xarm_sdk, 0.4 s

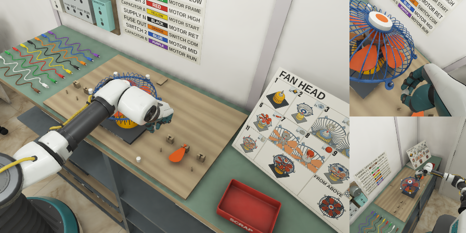R 460 -526 103, 0 4 -100, 99 13 0, 5, tips 15 36 124, 24 57 125, 6 56 125, -10 43 56, -22 41 51. Base. Camera 18 -861 731, 60 35 -72, 52 -85 1
arm.set_servo_cartesian([460.4, -525.9, 102.8, 179.8, -2.5, 97.7])
arm.set_gripper_position(44)
arm.move_thumb(15.1, 36.3, 123.8)
arm.move_index(24.2, 56.6, 125.2)
arm.move_middle(5.8, 56.0, 125.2)
arm.move_ring(-10.0, 43.2, 55.7)
arm.move_little(-21.7, 41.4, 50.8)
base.move(0.0, 0.0, 0.0)

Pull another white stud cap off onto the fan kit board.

arm.set_servo_cartesian([428.2, -529.4, 39.2, 179.9, -0.2, 100.1])
arm.set_gripper_position(0)
arm.move_thumb(15.2, 43.0, 121.8)
arm.move_index(23.3, 53.1, 124.3)
arm.move_middle(5.7, 52.5, 123.8)
arm.move_ring(-10.4, 42.8, 55.7)
arm.move_little(-21.2, 41.4, 50.8)
base.move(0.1, 0.1, 0.0)
